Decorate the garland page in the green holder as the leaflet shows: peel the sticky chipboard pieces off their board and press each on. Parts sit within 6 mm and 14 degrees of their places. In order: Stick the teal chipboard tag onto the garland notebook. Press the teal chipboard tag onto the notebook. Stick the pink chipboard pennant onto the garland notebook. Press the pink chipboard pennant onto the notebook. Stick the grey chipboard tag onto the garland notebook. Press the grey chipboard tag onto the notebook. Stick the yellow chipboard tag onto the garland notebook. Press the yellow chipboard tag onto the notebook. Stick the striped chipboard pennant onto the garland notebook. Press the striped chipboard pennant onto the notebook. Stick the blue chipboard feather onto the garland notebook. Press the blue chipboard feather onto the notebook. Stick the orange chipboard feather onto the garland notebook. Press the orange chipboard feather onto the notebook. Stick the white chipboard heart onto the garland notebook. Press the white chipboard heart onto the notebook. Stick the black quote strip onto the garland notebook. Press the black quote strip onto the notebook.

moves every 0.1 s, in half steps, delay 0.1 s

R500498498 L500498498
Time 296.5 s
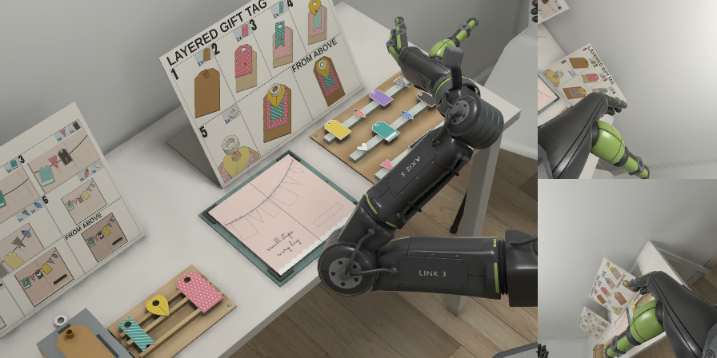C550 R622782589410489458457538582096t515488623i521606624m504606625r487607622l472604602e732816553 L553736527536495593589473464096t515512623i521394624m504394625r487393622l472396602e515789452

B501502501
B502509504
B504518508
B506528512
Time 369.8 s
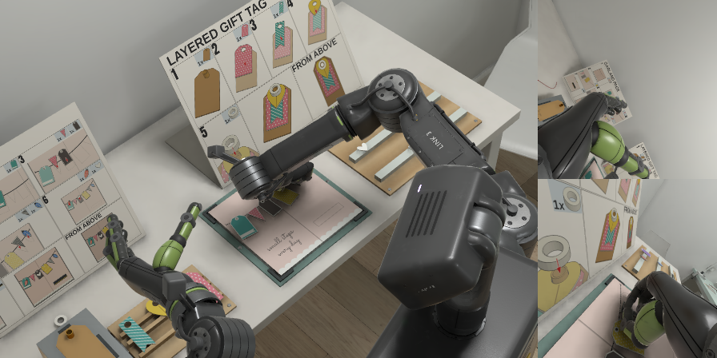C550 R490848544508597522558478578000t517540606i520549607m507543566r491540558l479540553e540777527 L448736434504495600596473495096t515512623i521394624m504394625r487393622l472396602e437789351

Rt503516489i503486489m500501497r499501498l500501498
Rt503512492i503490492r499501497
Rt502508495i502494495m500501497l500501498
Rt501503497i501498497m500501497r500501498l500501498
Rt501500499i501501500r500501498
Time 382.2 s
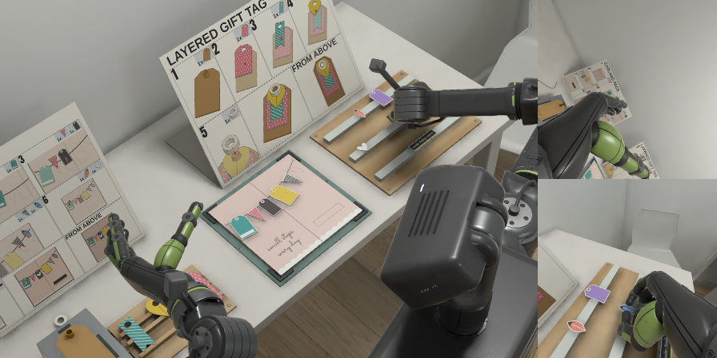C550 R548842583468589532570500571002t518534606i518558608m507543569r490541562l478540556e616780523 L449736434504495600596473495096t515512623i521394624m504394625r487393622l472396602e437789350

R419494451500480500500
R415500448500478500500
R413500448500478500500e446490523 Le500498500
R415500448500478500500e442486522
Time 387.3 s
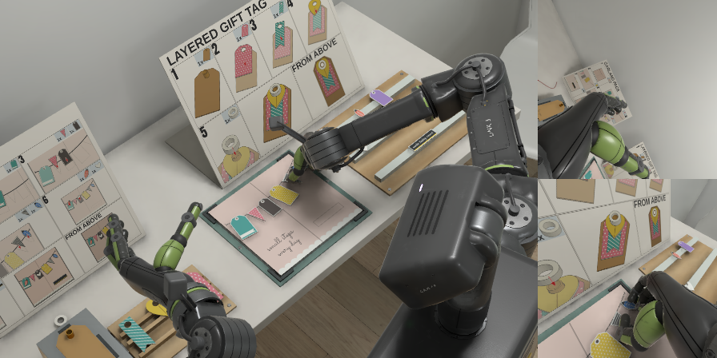C550 R493847549459591501533514593011t517528606i517565608m507543574r490541566l479539559e577777535 L449736434504495600596473495096t515512623i521394624m504394625r487393622l472396602e437789350

R502512498
hold
hold
hold
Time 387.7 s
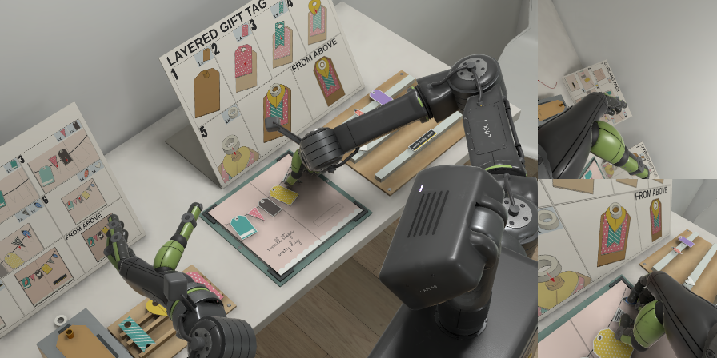C550 R493849548460592500535515593010t517528606i518564606m507543574r490541566l479539559e575777535 L449736434504495600596473495096t515512623i521394624m504394625r487393622l472396602e437789350

R506490499t500498500i499504502
R513472509500500500500i499505503
R527458528502506502500i499503501
R542456544504512502500i500500499
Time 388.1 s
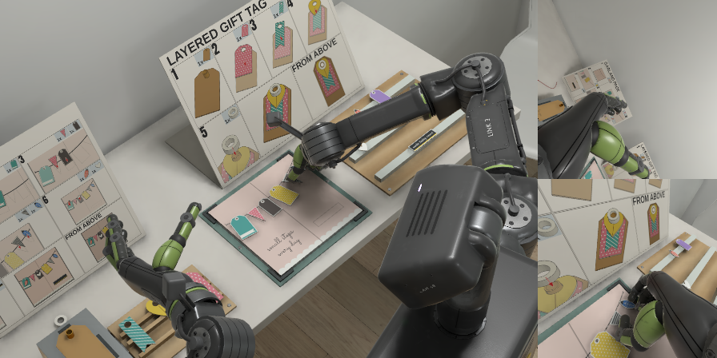C550 R495845550460592500535515592014t517527606i517568609m507543574r490541566l479539559e577776535 L448736434504495600596473495096t515512623i521394624m504394625r487393622l472396602e437789350

R554472557508520501500i500499499
R561488569510528501500
R563496572512532501500e530498495
R563498570512532499500
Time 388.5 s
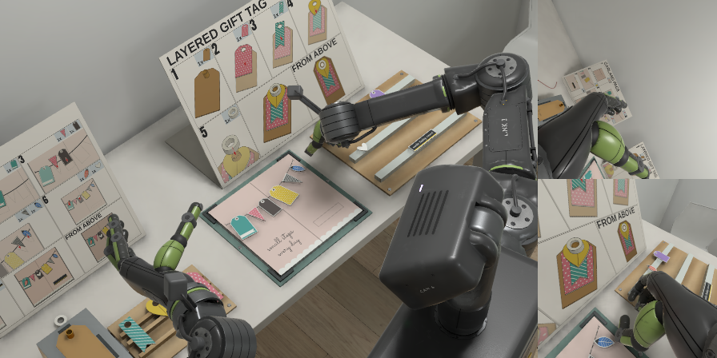C550 R507840564460591512550510586014t517526606i517567608m507543574r490541566l479539559e586776534 L449736434504495600596473495096t515512623i521394624m504394625r487393622l472396602e437789350

R563498568512532499500
R562500566512530499500
R556502563510524497500
R549506554508518497500
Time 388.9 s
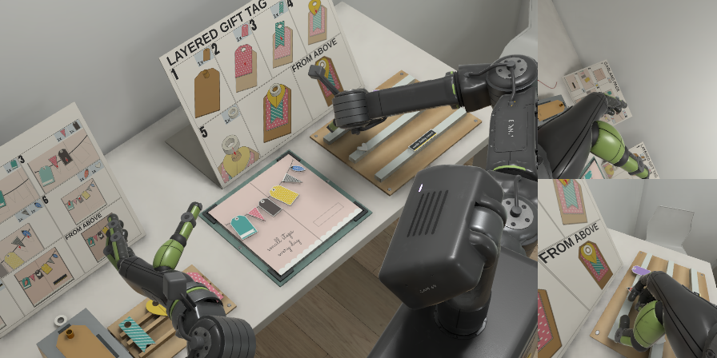C550 R521841580466590529569503573014t517526606i517567608m507543574r490541566l479539559e591776533 L448736434504495600596473495096t515512623i521394624m504394625r487393622l472396602e437789350

R538512543506510499500
R529514529502504500500
R515508515
hold
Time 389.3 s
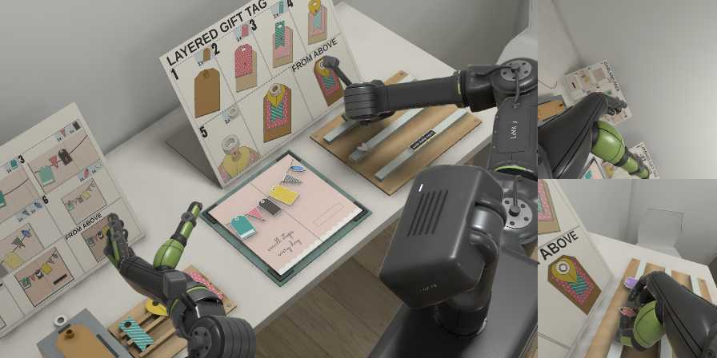C550 R529844589469589533573500568014t517526606i517567608m507543574r490541566l479539559e594778532 L449736434504495600596473495096t515512623i521394624m504394625r487393622l472396602e437789350

hold
hold
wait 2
R500496496
hold
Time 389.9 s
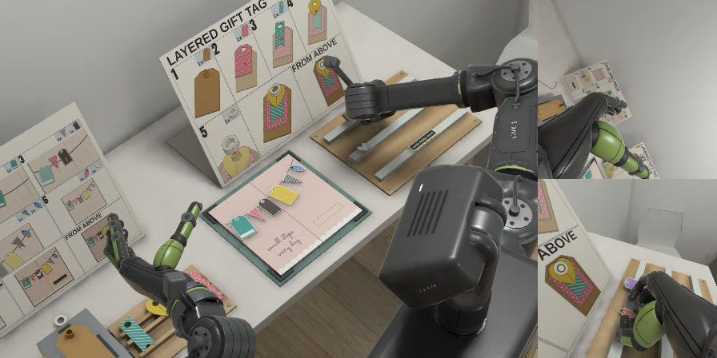C550 R529844589469589533573500568014t517526606i517567608m507543574r490541566l479539559e594778532 L449736434504495600596473495096t515512623i521394624m504394625r487393622l472396602e437789350

hold
hold
R500506498
R502516498
R502520498
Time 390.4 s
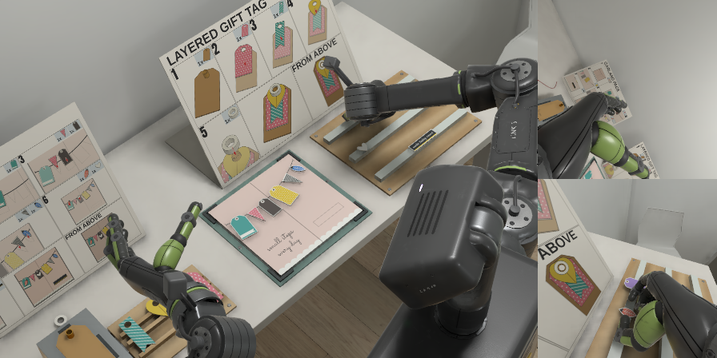C550 R529844589469589533573500568014t517526606i517567608m507543574r490541566l479539559e593778532 L449736434504495600596473495096t515512623i521394624m504394625r487393622l472396602e437789350

R500516498
R500508498500498500500
hold
hold
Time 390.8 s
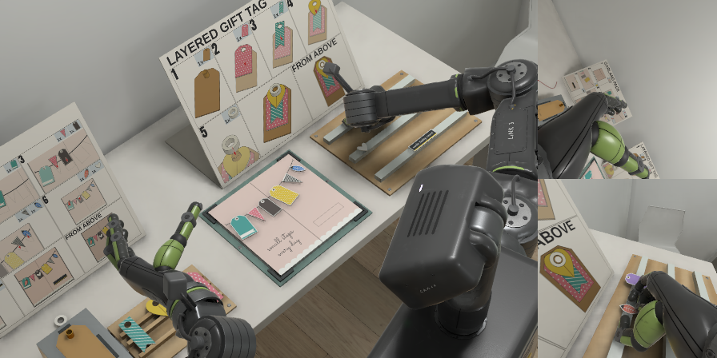C550 R529848589469589533573500568013t517527606i517567607m507543574r490541566l479539559e593779533 L449736434504495600596473495096t515512623i521394624m504394625r487393622l472396602e437789350

hold
R502500498
R502498498
Rt499501501
hold
Ri500500501
hold
Rt500505500i501495500
hold
Ri500495500
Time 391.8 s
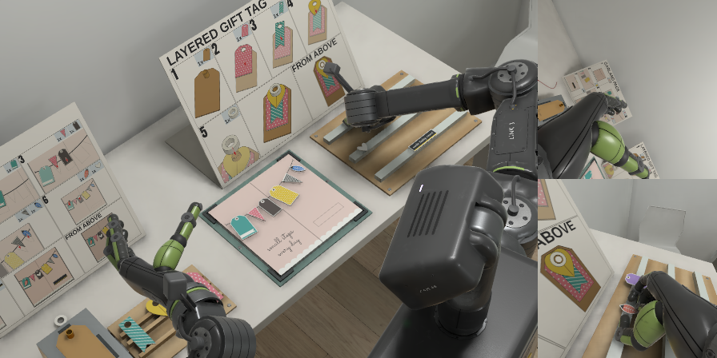C550 R529848589469589533573500569011t517528607i517566608m507543574r490541566l479539559e593779533 L448736434504495600596473495096t515512623i521394624m504394625r487393622l472396602e437789350

Ri500495500
Ri501495500
Rt500502500i501495500
Rt500503500i500500499
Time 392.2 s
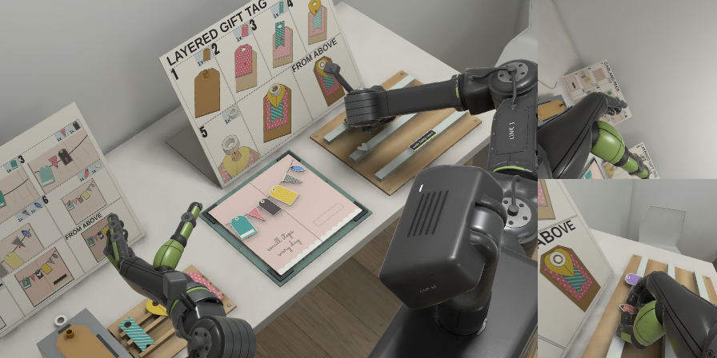C550 R529848589469589533573500569004t518532607i518560608m507543574r490541566l479539559e593779533 L449736434504495600596473495096t515512623i521394624m504394625r487393622l472396602e437789350

Rt500504500i500501500
Rt500499499i500498499
Rt500499499i501496499m500500498r500500499l500500499
Rm500500497r500500497l500500498
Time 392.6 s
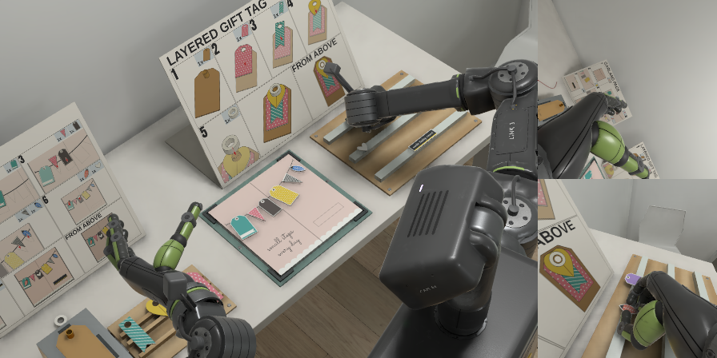C550 R529848589469589533573500569002t518535607i518560608m507543574r490541566l479539559e593779533 L448736434504495600596473495096t515512623i521394624m504394625r487393622l472396602e437789350

Rt500501499i500497499l500500497
Rm500500497r500500497
hold
Rl500501499
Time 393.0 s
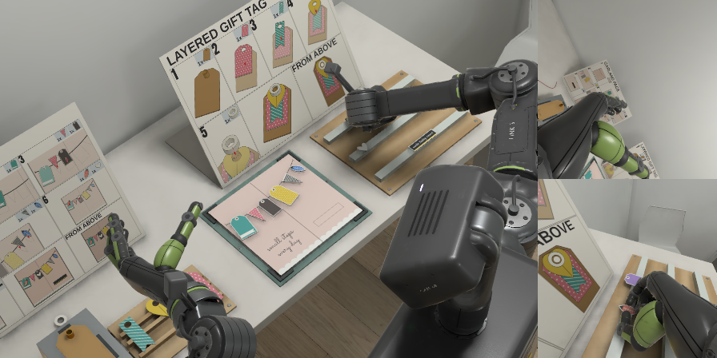C550 R529848589469589533573500569002t518533606i518558608m507543570r490541562l479539556e593779533 L449736434504495600596473495096t515512623i521394624m504394625r487393622l472396602e437789350

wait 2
R500494496
R500490496
R500486498
R500482496
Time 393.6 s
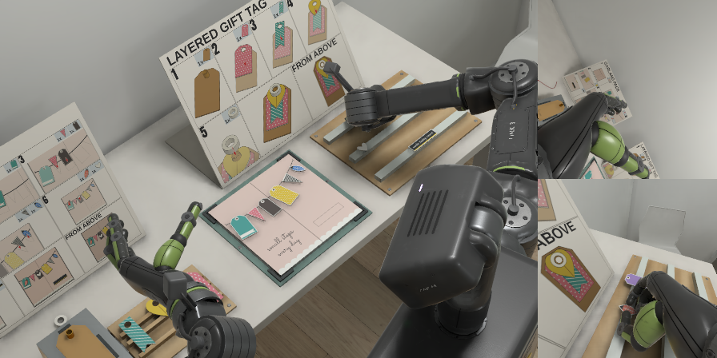C550 R529847589469589533573500569002t518534606i518558608m507543569r490541562l479540556e593779533 L448736434504495600596473495096t515512623i521394624m504394625r487393622l472396602e437789350

R493476487
R481470474500502500500
R463472453500508500500e468488505
R450478438502514500500e445484509
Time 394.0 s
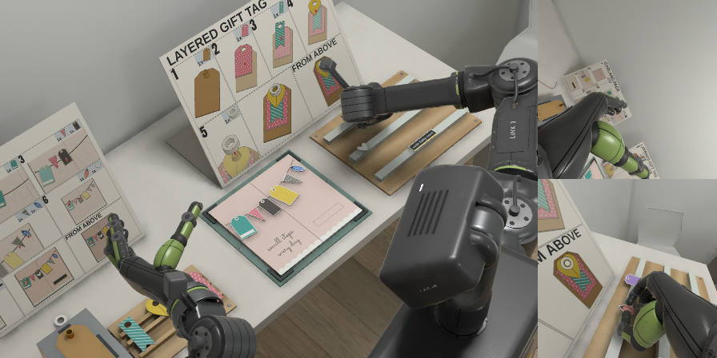C550 R526842585469589533574500568002t518534606i518558608m507543569r490541562l479540556e593778533 L449736434504495600596473495096t515512623i521394624m504394625r487393622l472396602e437789350

R441488427502520500500
R436494420500522500500
R436498418498524500500
R436500418498524500500
